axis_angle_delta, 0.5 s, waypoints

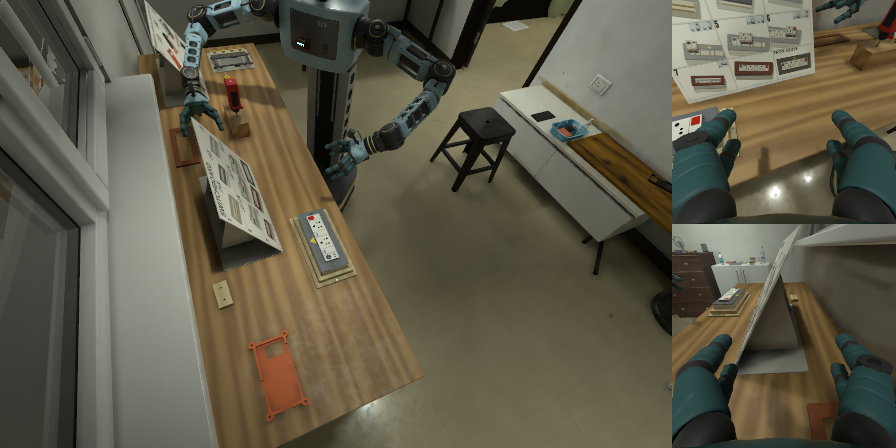R 577 -216 154, 69 67 -27, 69 -72 0, 108, tips 19 -62 131, 19 62 131, -19 62 131, -19 -62 131. L 516 261 151, 36 -76 -54, -91 -42 0, 99, tips 19 58 131, 19 -58 131, -19 -58 131, -19 58 131. Base. Camera 1288 529 933, -56 -16 -81, -39 92 9

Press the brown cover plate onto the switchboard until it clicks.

right position: 0.2 -9.9 -8.8; rotation: -0.69 0.71 -0.13 11.3; gripper: 10.8; thumb: 0.0 0.0 0.0; index: 0.0 0.0 0.0; middle: 0.0 0.1 -0.1
left position: 0.0 0.0 0.0; rotation: -0.71 0.69 -0.17 0.1; gripper: 9.9; thumb: 0.0 0.0 0.0; index: 0.0 0.0 0.0; middle: 0.0 -0.1 0.0; ring: 0.0 0.1 0.0
base: 0.0 0.0 0.0
